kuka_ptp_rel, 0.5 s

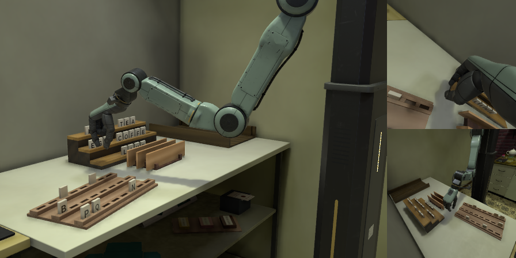R joints -23 20 95 -12 -78 16, 673 225 122, 4 0 -100, 99 9 4, 7, tips 19 37 149, 21 75 150, 8 52 89, -13 49 79. Torso joints 647. Base. Camera -456 1198 477, 59 -78 -20, -80 -60 1

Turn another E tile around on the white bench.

PTP_REL {A1 -12.81, A2 0.97, A3 -3.66, A4 -6.86, A5 0.19, A6 10.47}
GRIP(7.4)
